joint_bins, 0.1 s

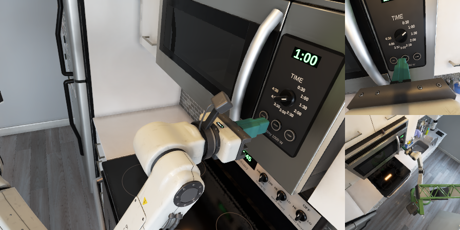R joints 110 71 -28 96 -122 59 2, 541 -603 1553, 71 -70 0, -70 -71 0, 0. Torso joints 569. Camera 101 -540 1815, 81 23 -54, 33 -94 10

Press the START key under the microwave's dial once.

126 129 127 128 125 128 131 0 128
